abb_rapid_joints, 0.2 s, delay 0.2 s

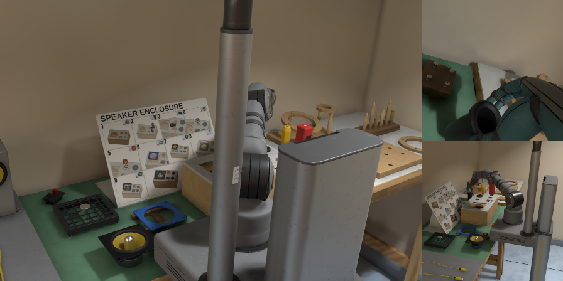R joints 39 63 -14 45 19 36 -8, 539 -454 118, 0 0 -100, 71 -70 0, 46, tips 13 11 105, 21 68 105, 6 69 105. Torso joints 577. Base. Camera -610 590 729, 75 -54 -38, -57 -82 5
MoveAbsJ [38.8,63.5,-14.5,44.9,18.9,36.1,-8.0], vmax, fine, tool0;
g_MoveTo 45.8;
Set_thumb [13.0,10.6,104.6];
Set_index [20.8,68.5,105.3];
Set_middle [5.8,69.4,105.2];
Set_torso [577.5];
Set_base [0.0,0.0,0.0];

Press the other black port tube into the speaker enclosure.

MoveAbsJ [41.3,49.3,-10.3,50.2,19.0,45.5,-18.1], vmax, fine, tool0;
g_MoveTo 30.8;
Set_thumb [14.3,38.5,98.6];
Set_index [19.2,54.8,103.2];
Set_middle [5.4,54.3,102.0];
